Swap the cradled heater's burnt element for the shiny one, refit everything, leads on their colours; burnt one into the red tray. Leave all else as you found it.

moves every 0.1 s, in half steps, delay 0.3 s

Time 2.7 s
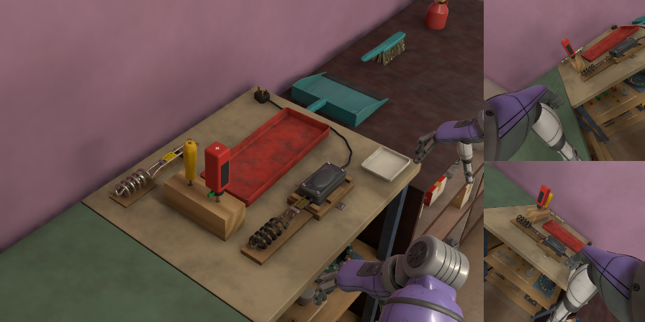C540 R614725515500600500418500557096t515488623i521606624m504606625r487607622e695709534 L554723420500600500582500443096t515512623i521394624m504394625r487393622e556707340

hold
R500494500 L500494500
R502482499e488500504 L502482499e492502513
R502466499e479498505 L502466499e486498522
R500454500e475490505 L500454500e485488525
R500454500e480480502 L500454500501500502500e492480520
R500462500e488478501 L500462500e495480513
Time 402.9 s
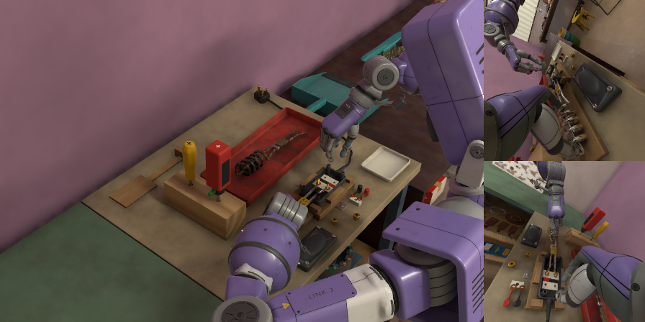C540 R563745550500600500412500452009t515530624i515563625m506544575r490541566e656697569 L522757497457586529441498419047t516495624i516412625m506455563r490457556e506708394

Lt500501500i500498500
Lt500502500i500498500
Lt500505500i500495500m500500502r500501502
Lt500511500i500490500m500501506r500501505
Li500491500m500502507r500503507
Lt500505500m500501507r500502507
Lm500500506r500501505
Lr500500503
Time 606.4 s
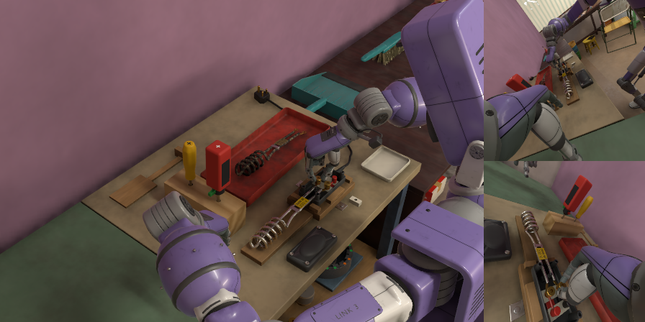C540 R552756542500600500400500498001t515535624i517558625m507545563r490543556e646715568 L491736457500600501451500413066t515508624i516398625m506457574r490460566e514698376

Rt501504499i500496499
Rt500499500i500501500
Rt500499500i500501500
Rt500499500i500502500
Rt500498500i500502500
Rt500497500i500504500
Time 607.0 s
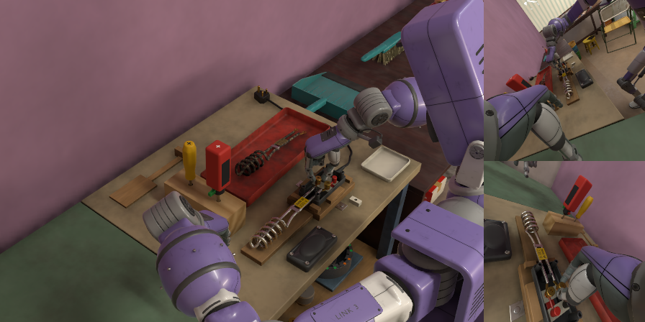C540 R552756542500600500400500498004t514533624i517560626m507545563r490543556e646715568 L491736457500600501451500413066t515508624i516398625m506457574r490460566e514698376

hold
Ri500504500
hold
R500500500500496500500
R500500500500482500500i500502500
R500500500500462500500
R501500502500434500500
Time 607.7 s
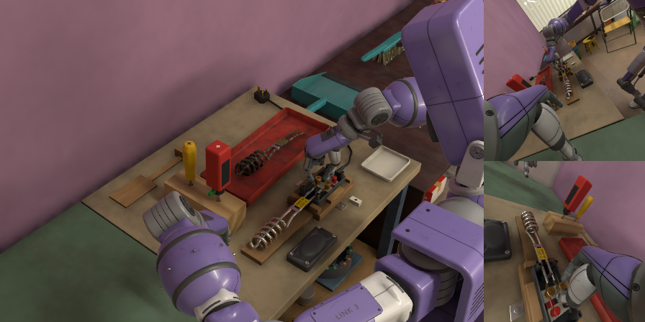C540 R552756542500600500400500497009t514530624i517564625m507545563r490543556e646715568 L491736457500600501451500413066t515508624i516398625m506457574r490460566e514698376

R499500503500412500500i500499500
R498498501500400500500i499499500m500499504r500499503
R499498498498394501500t501499500m500499506r500498506
R498500501498392501500t498499500i499499500r500499505
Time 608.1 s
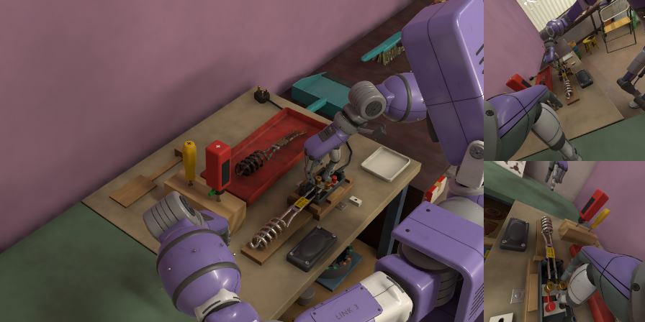C540 R552756542500600500408501462010t514530624i517566625m507545563r490543556e646714569 L491736457500600501451500413066t515508624i516398625m506457574r490460566e514698376

R500500500500392500500t499498500m500500502r500499503e407496489
R500500500501394502500m500500502
R500500500501400502500m500500502r500499503
R499500498502436499500m499501503r500499503
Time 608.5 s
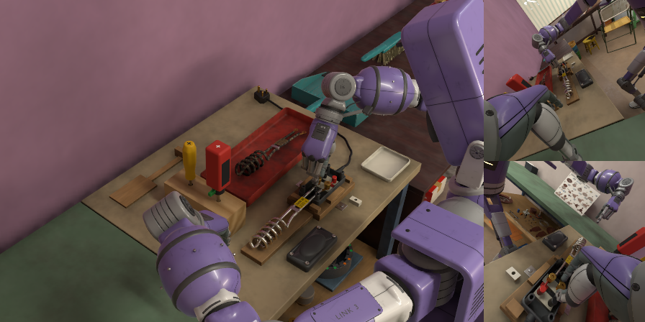C540 R552756542500600499461500408008t515531624i516565625m507544568r490541561e633716567 L491736457500600500451500413066t515508624i516398625m506457574r490460566e514698376

Ri499500500m499500502r500500504
R503500501502496499500m500500502
Rm500500502
Rm500500502r500500501
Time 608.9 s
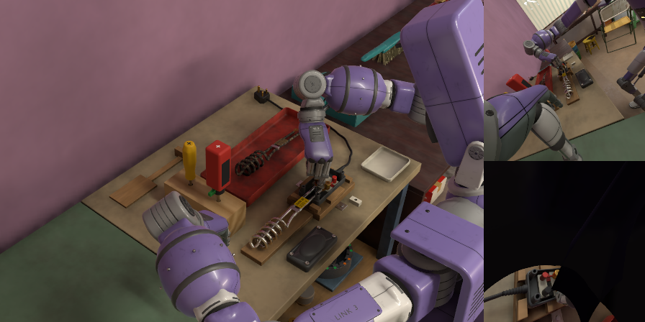C540 R552756542500600499517499401010t515529624i516564625m506544570r490540564e616715563 L491736457500600501451500413066t515508624i516398625m506457574r490460566e514698376

Rt500501500i500498500m500500503
R498502501t500503500i500495500m500500502
hold
R500502500t500503500i500495500
R500502500500502500500t500503501i500499500
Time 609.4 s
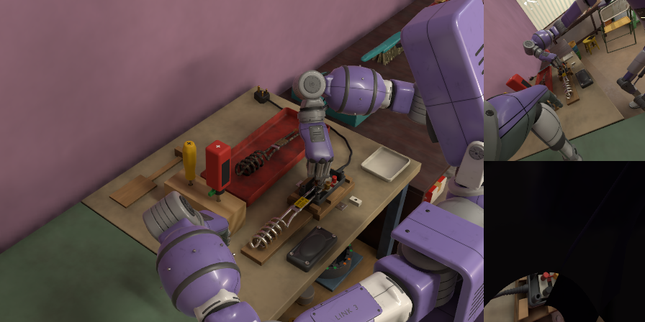C540 R552756542500600500518500402010t515529624i515564625m506543573r490541566e615715563 L491736457500600501451500413066t515508624i516398625m506457574r490460566e514698376

R501502502500510500500
R501502502500520500500t500504500
R500502500500542500500t501504498i501492498e538500513
R500502500500562500500t502514494i503481493m500500497r500500497
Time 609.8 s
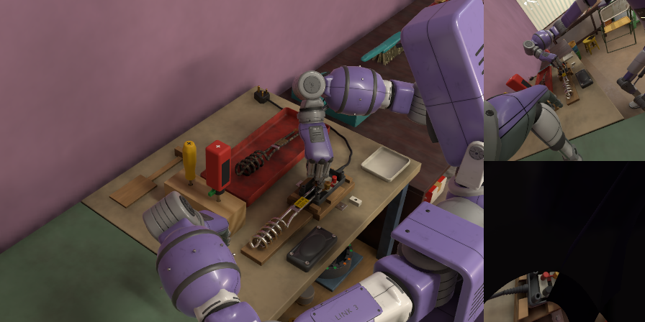C540 R552756542500600500517500402005t515532624i515560626m506544574r490540566e615715563 L491736457500600501451500413066t515508624i516398625m506457574r490460566e514698376

R501502502500572500500t503524490i505472488
R501500502499574498500t504526489i506472487m500500497r500500497
R501500502499572498500i505473487m500500497r500500497
R501500502500572500500m500500497e564492509
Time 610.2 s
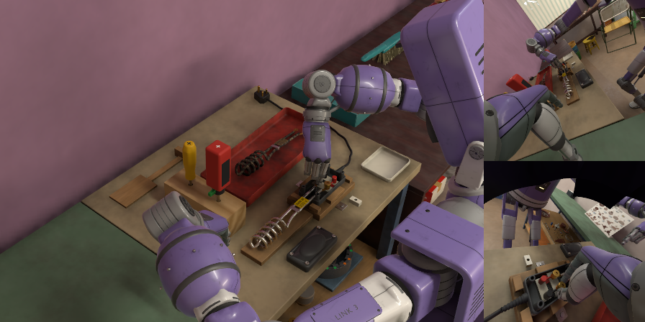C540 R552756542500600500488500401002t514534624i516559625m506544574r490541566e623715566 L491736457500600501451500413066t515508624i516398625m506457574r490460566e514698376

R501500502501574502500m500500497r500500497
R501500502500574500500m500500497r500501497
R501500502500574500500
R501500502500574500500t506525489m500500497r500501497
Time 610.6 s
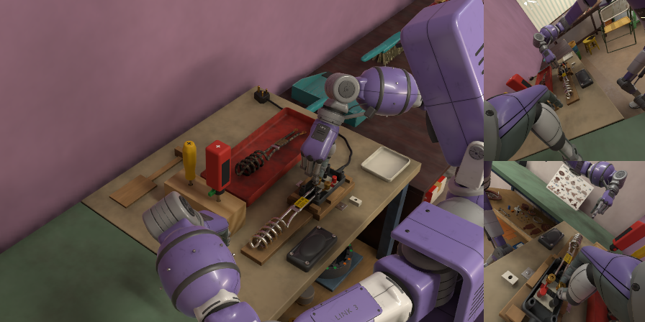C540 R552756542501600500439501421001t514535623i516558625m506544570r490541562e636715568 L491736457500600501451500413066t515508624i516398625m506457574r490460566e514698376

R501500502500574500500
R501500502500568500500m500500497r500501498
R500500500501544502500
hold
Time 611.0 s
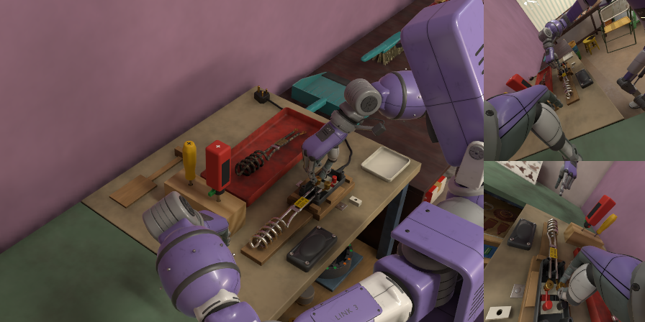C540 R552756542501600500407500465001t513535623i517558625m507544567r490542558e645714569 L491736457500600501451500413066t515508624i516398625m506457574r490460566e514698376

R500500500500502500500t506525489m500501498r500501499
hold
Rt505519493i503480492m500501499
Rt501507498i501493498m500499501
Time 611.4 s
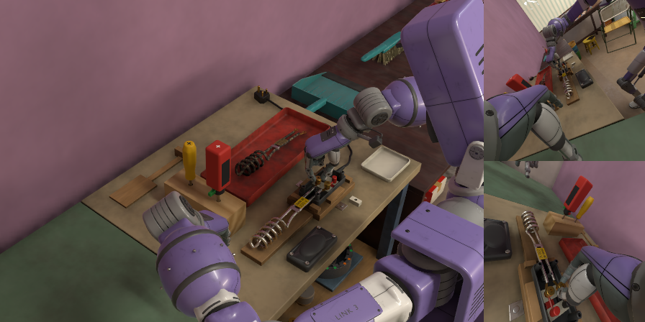C540 R552756542499600500400499497001t514535623i517558625m507544564r490543556e647714569 L491736457500600501451500413066t515508624i516398625m506457574r490460566e514698376

Rt499500500i499501500r500499501
Rt499499500
Rt499498500i498502500
Rt500498500i499502500
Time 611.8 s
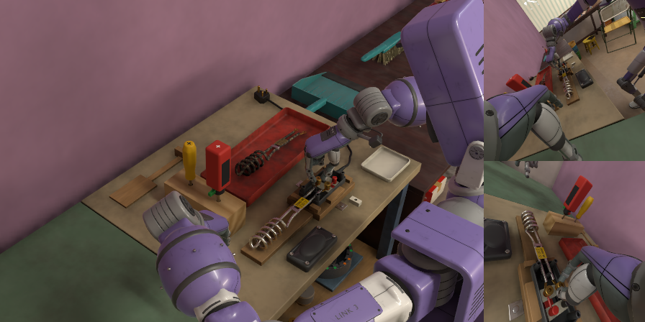C540 R552756542500600500400500497002t516535624i521558626m507545563r490543556e647714569 L491736457500600501451500413066t515508624i516398625m506457574r490460566e514698376

Rt500497500i499503500
Ri499504500
Ri499504500
Ri499504500
R500500500499498498500
R500500500500486500500
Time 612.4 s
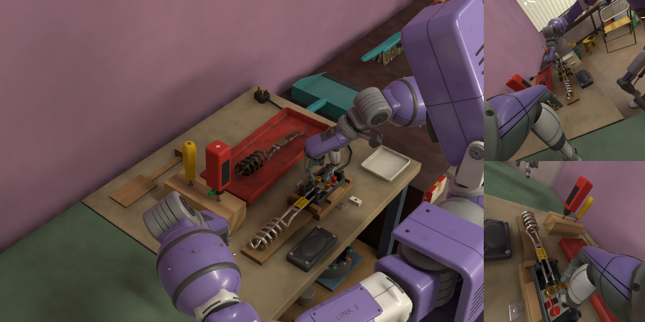C540 R552756542500600500400500497007t514530624i517561625m507544563r490542557e646714569 L491736457500600501451500413066t515508624i516398625m506457574r490460566e514698376

R500500500500466500500i500502500e501490502
R500500500500440500500
R500500500500416500500
R500500500500402500500i500499500m500500505r500499504
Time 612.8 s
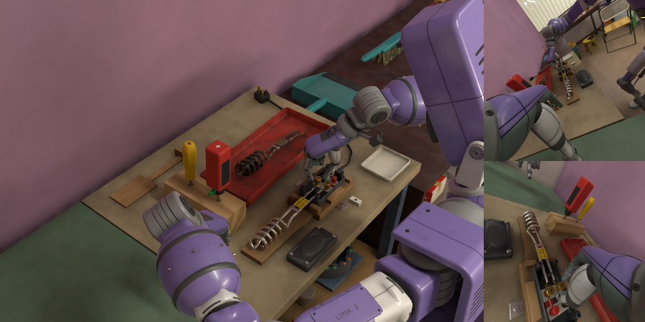C540 R552756542500600500400500492009t514530624i516564625m507544563r490542557e646714569 L491736457500600501451500413066t515508624i516398625m506457574r490460566e514698376

R500498500498396501500i499499500m500500506r500499505
R498498501498394501500t498499500m500500506r500499505
R498500501500390500500m500500502
R500502500501392502500t499497501m500500501e403492482
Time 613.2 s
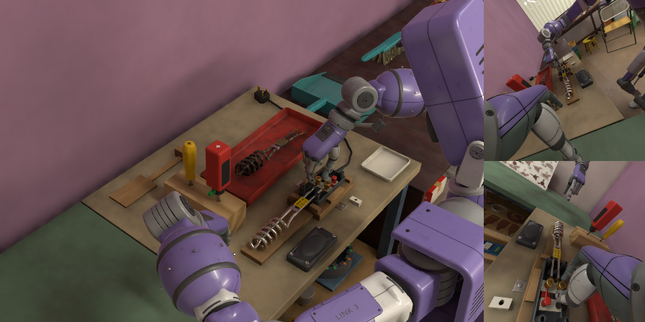C540 R552756542501600500420501440009t517530624i516565625m507544564r490542557e642714569 L491736457500600501451500413066t515508624i516398625m506457574r490460566e514698376

R501502497500396500500m500500502r500499502
R500500500500430500500r500499503
R500500500502470499500
Rt500501500m500500502
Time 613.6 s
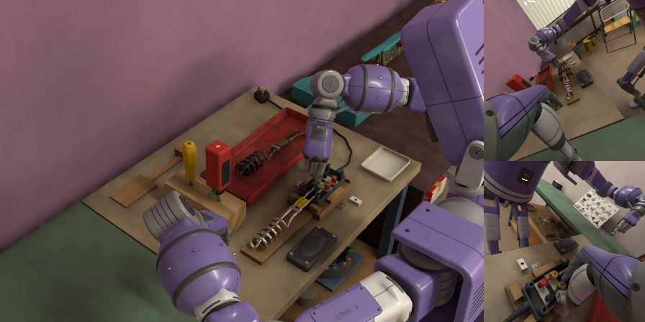C540 R552756542500600500487499401010t515529624i515565625m507544570r490541562e624715566 L491736457500600500451500413066t515508624i516398625m506457574r490460566e514698376

Rt501500500
Rt501502500m499500503r500500501
R500502500t500505500i500496500
R500504500500502500500t500505500
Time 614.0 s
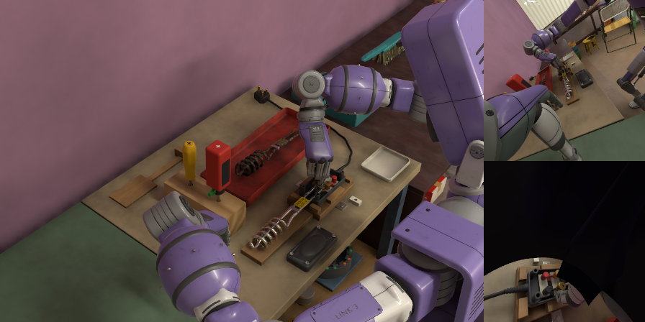C540 R552756542500600500519500402010t515529624i515565625m507543572r490540565e615714563 L491736457500600500451500413066t515508624i516398625m506457574r490460566e514698376

Rt500505500
R500502500500502500500t500505500i500496500
R500502500500508500500t500502500i500498500
R500502500500518500500t501512496i502488496m500500498r500500498
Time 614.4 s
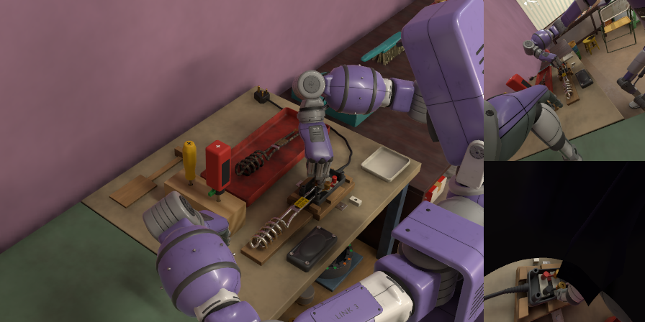C540 R552756542500600500518500402004t515533624i515562625m506543574r490540566e615714563 L491736457500600501451500413066t515508624i516398625m506457574r490460566e514698376

R500502500500538500500t502522491i504479491m500500497r500500497
R500502500500560500500t504527488i505474488e553502517
R500502500500572500500t504526488m500500497r500500497
R501500502500574500500t504527488i504475488m500500497r500500497
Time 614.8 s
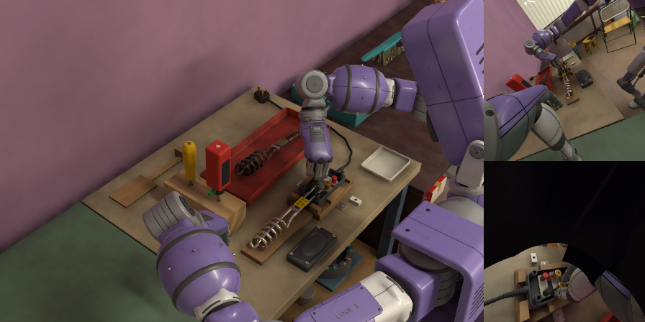C540 R552756542500600500509500400002t515535624i516560625m506543574r490540565e617714564 L491736457500600501451500413066t515508624i516398625m506457574r490460566e514698376

R500500500500572500500m500500497
R500500500500574500500m500500497r500501497
R500500500498572501500e558490506
R500500500498572501500t505527488m500500497r500501497
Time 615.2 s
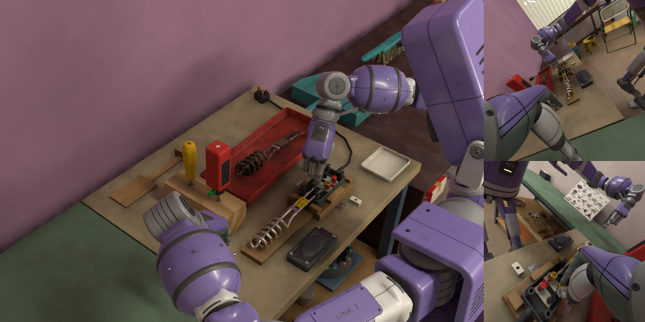C540 R552756542500600501457501410001t515536624i516559625m506544570r490540561e630715567 L491736457500600501451500413066t515508624i516398625m506457574r490460566e514698376

R500500500500574500500
R500500500499574498500m500500497r500501498
R500502500499572498500
R498502501500570500500t506527488m500501497r500501499
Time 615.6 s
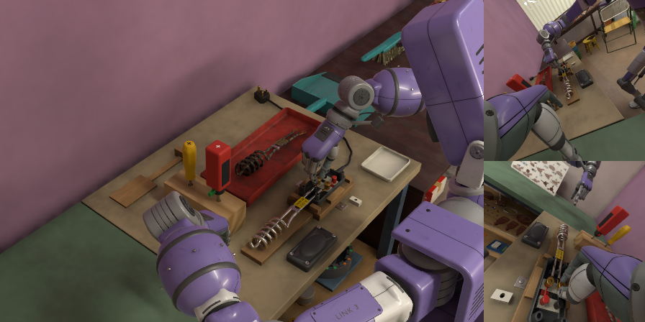C540 R552756542500600500417500445001t514536624i517559625m506544567r490541558e642713569 L491736457500600501451500413066t515508624i516398625m506457574r490460566e514698376

R498500501498550501500
R498500501498522501500
hold
hold
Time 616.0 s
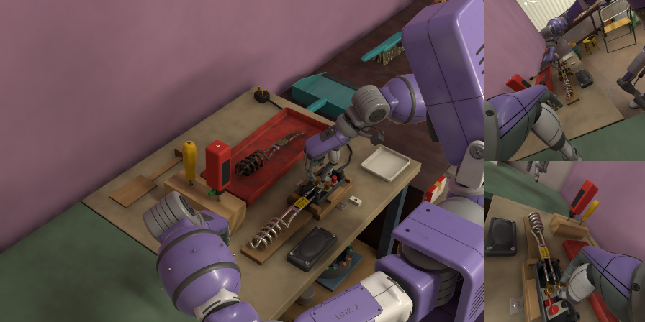C540 R552756542500600500400500493001t515536624i517559625m506544564r490542556e646712569 L491736457500600501451500413066t515508624i516398625m506457574r490460566e514698376

R500500500t503517494i502485494
Rt500503499i500497499
Rt500499500i500501500
R500500500502500499500t500499500i500501500
Rt500498500i500502500
Rt500498500i500502500
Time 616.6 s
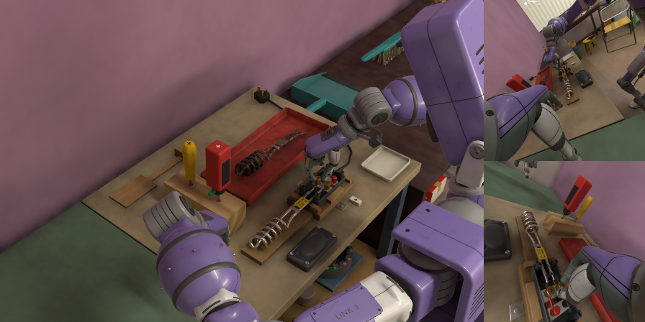C540 R552756542500600500400500497003t515534624i517560625m506545563r490542556e647713569 L491736457500600501451500413066t515508624i516398625m506457574r490460566e514698376

Rt500498500i500502500
Ri500502500
R500500500500494500500
R500500500500480500500
R500500500498460501500
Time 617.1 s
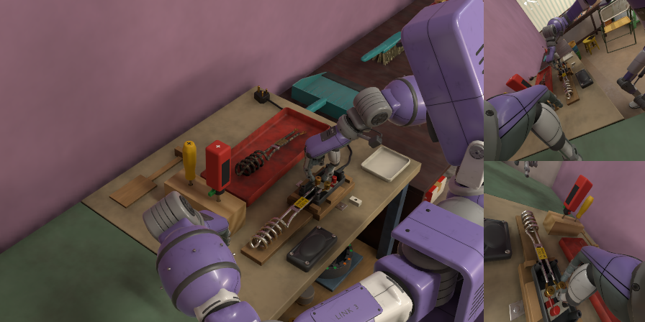C540 R552756542500600500400500497007t515531624i517563625m506545563r490543556e646713569 L491736457500600501451500413066t515508624i516398625m506457574r490460566e514698376

R500500500500432500500t500499500m500500501
R500500500500410500500t500498500m500500502r500499501
R498498501500400500500i499499500m500499506r500499505
R498500501498394501500i499500500m500500506e434506497
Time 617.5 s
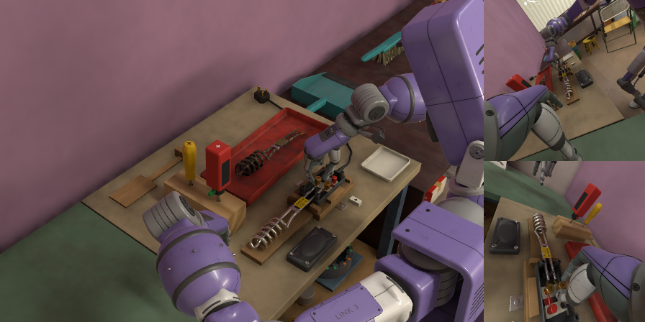C540 R552756542500600500403500476008t515531624i517564625m506545563r490543556e647713569 L491736457500600501451500413066t515508624i516398625m506457574r490460566e514698376

R500500500498394501500m500500503r500499506
R500500500500392500500t498497500m500500502
R500500500501394502500m500500502e401494481
R500500500500404500500r500500501
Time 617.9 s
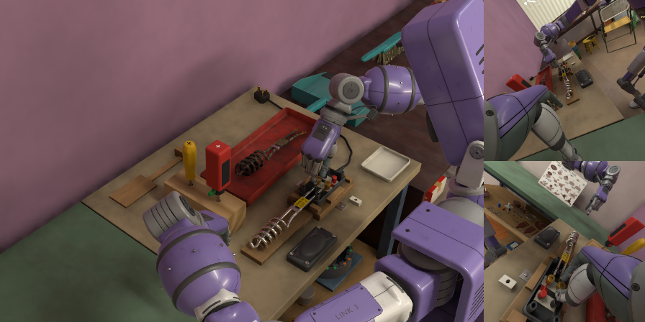C540 R552756542500600500446500416007t516532624i516564625m506544568r490541561e637714568 L491736457500600501451500413066t515508624i516398625m506457574r490460566e514698376

R500500500502440499500i499500500m500500502r500500502
Rt500501500m500500502
Rm500500502
Rm500500502
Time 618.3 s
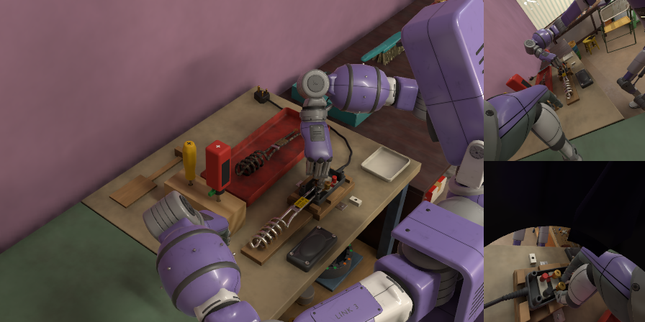C540 R552755542500600499515499401011t514528624i516564625m506544570r490541564e618713564 L491736457500600500451500413066t515508624i516398625m506457574r490460566e514698376

R500500500500500500500m500500502r500500501
Rm500500502
R500502500t500504500i500496500
hold
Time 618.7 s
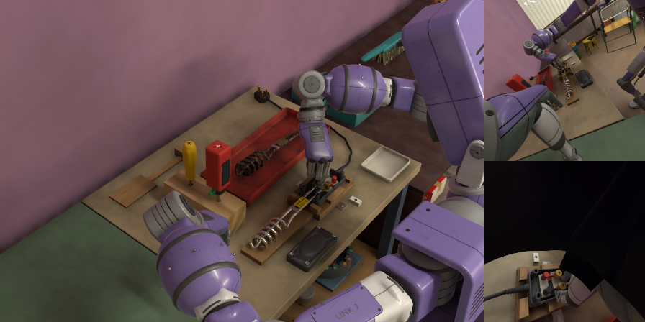C540 R552756542500600500518500402010t515529624i515564625m506544573r490541565e615713563 L491736457500600501451500413066t515508624i516398625m506457574r490460566e514698376

R499502498500502500500
Rt500504500i500496500
R500502500500506500500i500501500
R500502500500514500500t501503499i501496499
R500502500500528500500t502513495i503486494m500500498r500500498
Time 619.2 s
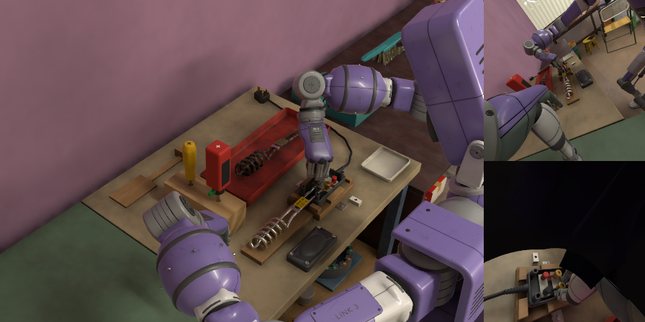C540 R552756542500600500517500402005t515533624i515561625m506544574r490541566e615713563 L491736457500600501451500413066t515508624i516398625m506457574r490460566e514698376

R500502500500550500500t503523491i504476490m500500497r500500497e546502514
R501500502500566500500t503525489i504475488m500500497
R501500502500574500500i502476489m500500497r500500497
R501500502500574500500t506524490i499476489m500500497r500500497
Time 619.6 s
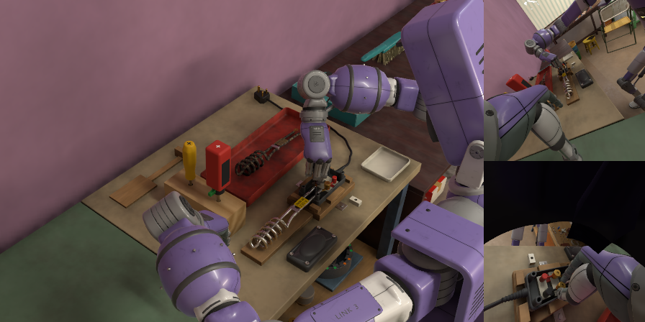C540 R552756542500600500502500400002t515534624i517559625m506544573r490541565e618714564 L491736457500600501451500413066t515508624i516398625m506457574r490460566e514698376

R500498500500574500500t509524490m500500497e566494511
R498500501500572500500m500500497r500500497
R498500501498574501500
R500500500498572501500t509525489m500500497r500501497
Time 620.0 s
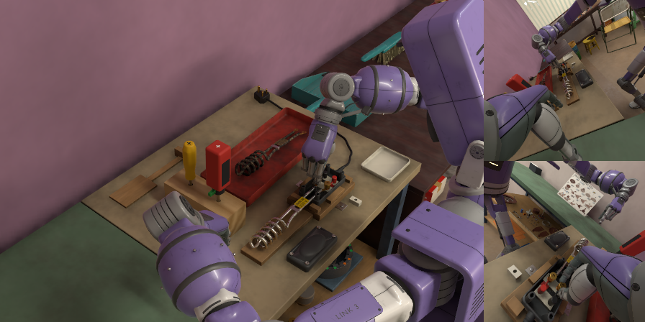C540 R552756542500600501450501413000t511536623i518558625m506544569r490541561e632714568 L491736457500600501451500413066t515508624i516398625m506457574r490460566e514698376

R500500500500574500500
R500500500500574500500m500500497r500501498
R500500500499574498500e513490501
R500500500499560498500t510526489i502477489m500501498r500501498
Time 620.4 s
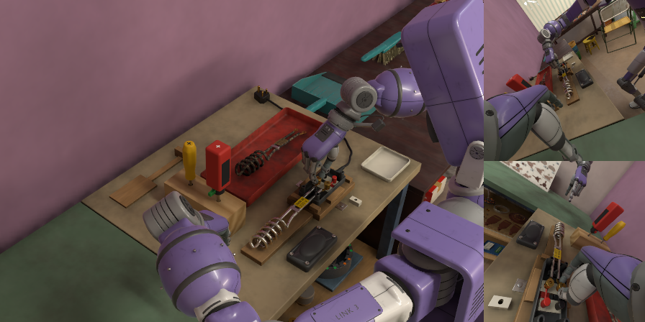C540 R552756542500600500412500452001t513535623i518558625m506544566r490541558e643712569 L491736457500600501451500413066t515508624i516398625m506457574r490460566e514698376

R498500501500530500500
hold
R498500501500502500500
R500500500500500500500
